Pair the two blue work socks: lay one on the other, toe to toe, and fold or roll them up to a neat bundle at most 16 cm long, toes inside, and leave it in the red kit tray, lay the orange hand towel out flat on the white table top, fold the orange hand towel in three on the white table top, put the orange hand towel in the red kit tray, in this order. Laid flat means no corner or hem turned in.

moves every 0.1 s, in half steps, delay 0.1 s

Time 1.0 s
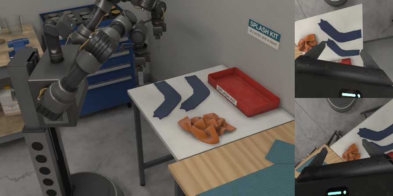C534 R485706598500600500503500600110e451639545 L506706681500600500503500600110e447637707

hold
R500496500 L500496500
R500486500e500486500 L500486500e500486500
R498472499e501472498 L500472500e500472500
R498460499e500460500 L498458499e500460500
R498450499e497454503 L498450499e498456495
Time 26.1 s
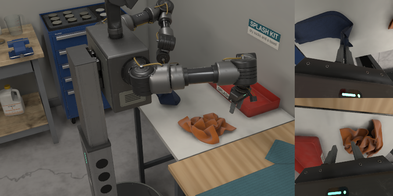C534 R597759600489599513424500435044e584667537 L512765663500600499493499400004e515668715

L515512575490462498500
L516522578486464497500
L517532576486464497500
L514536571487468495500
L513542559489474495500
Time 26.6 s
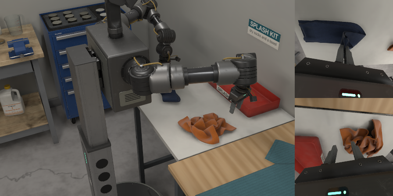C534 R597759600489599513424500435044e584667537 L516770683504599490526489404004e492671737

L511548548491482496500
L510552539492486499500
L508550533493488497500
L505538526494492498500
L501524518496494498500
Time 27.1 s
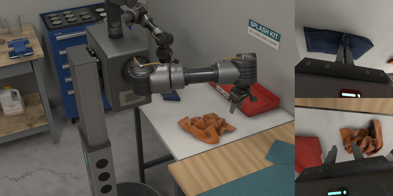C534 R597759600489599513424500435044e584667537 L518782694508598482539481410004e478681744

L501512509
hold
hold
hold
hold
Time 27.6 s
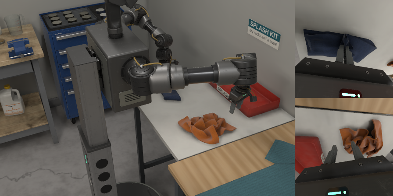C534 R597759600489599513424500435044e584667537 L519784696509598481541480411004e476683745

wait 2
L500500500500500500540
L500500500500500500540
L500500500500500500540
L500500500500500500540
L500500500500500500531
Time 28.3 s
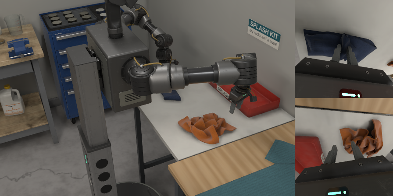C534 R597759600489599513424500435044e584667537 L519784696509598481540480411027e476683745

hold
hold
hold
L500496500
L499486502
L497474501
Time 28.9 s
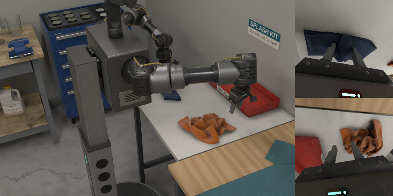C534 R597759600489599513424500435044e584667537 L519784696509598481540480411051e476683745

L498462499502500501500
L502460486507500503500
L511464463513500505500
L518476440518500509500
L522486425521500511500
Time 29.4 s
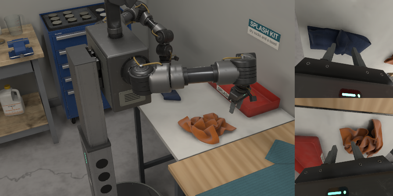C534 R597759600489599513424500435044e584667537 L519776693507599486541484410051e480677744

L525496424520500510500e620492417
L522506429515500506500e600500420
L518514445507500503500e568506439
L512514466
L508508481
